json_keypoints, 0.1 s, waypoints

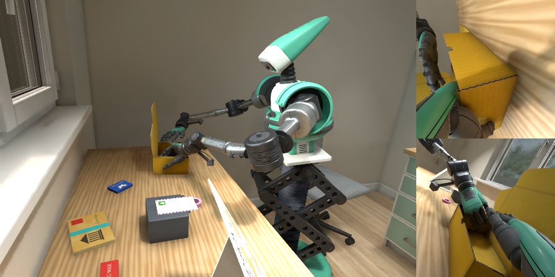R 540 -75 52, -3 56 -83, 30 79 53, 28, tips 54 104 74, 26 141 100, 4 153 102, -17 145 98, -41 119 90. L 575 98 35, 76 15 -63, -10 99 13, 4, tips 14 -32 123, 21 -52 123, 3 -50 124, -12 -50 120, -28 -53 110. Base. Camera 413 1108 495, -1 -95 -31, -100 0 5
{"right": {"points": [543.7, -141.9, 151.4, 533.1, -93.9, 39.3, 547.6, -55.6, 64.6], "thumb": [54.5, 104.0, 74.5], "index": [26.4, 141.3, 99.8], "middle": [4.3, 153.1, 101.5], "ring": [-17.3, 145.1, 97.5], "little": [-40.5, 118.5, 89.5]}, "left": {"points": [484.0, 79.2, 110.7, 573.7, 109.7, 36.0, 576.0, 86.0, 33.0], "thumb": [14.0, -31.9, 122.6], "index": [20.9, -52.0, 122.9], "middle": [2.5, -49.9, 123.9], "ring": [-11.9, -49.8, 120.3], "little": [-28.1, -52.6, 109.7]}, "base": [0.0, 0.0, 0.000]}

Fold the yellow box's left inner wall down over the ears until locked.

{"right": {"points": [562.0, -59.4, 223.0, 560.2, -34.6, 103.2, 580.6, 5.1, 120.7], "thumb": [55.5, 103.6, 74.2], "index": [26.4, 144.2, 95.7], "middle": [4.4, 153.1, 101.5], "ring": [-18.1, 145.1, 96.8], "little": [-40.5, 121.8, 86.2]}, "left": {"points": [486.3, 80.9, 103.9, 575.1, 109.5, 27.8, 577.2, 89.8, 25.5], "thumb": [18.7, -59.0, 112.1], "index": [20.3, -41.6, 120.3], "middle": [5.7, -35.6, 117.7], "ring": [-11.7, -49.6, 120.0], "little": [-27.9, -49.5, 109.6]}, "base": [0.5, 0.2, 0.000]}
